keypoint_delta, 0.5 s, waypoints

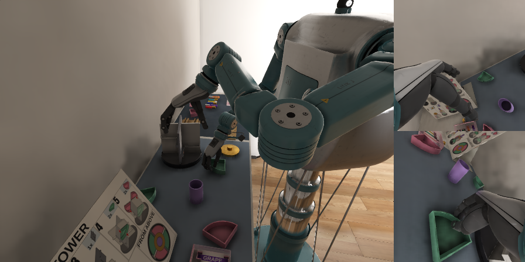R 60 639 789, 0 100 0, -78 0 -62, 12, tips 16 35 123, 23 61 124, 7 63 125. L -39 312 575, 0 100 0, 100 0 8, 96, tips 15 12 123, 23 -106 124, 6 -106 125. Base. Camera 1465, -1 49 87, 100 2 0

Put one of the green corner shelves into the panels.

R500503500496500497504500503t500501501i500496501m500496500 L500500500m500500500
